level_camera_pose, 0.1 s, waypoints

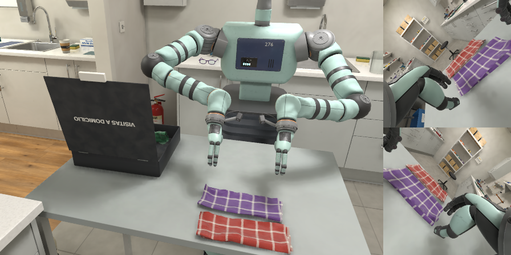R 79 501 812, -3 99 -13, -21 -14 -97, 39, tips 13 14 105, 18 65 105, 3 65 105. L 274 500 765, -3 99 -13, 21 14 97, 34, tips 13 -16 104, 18 -63 105, 3 -62 105. Base. Camera 598, 0 43 90, 100 -1 0
R520625453497599487479486403039t500500500i500500500m500500500 L569625441497599487521514597034t500500500i500500500m500500500 B500500500

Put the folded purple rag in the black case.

R518634445496599483479483404039m501500500 L566634433496599483521517596035i499500500m500499500
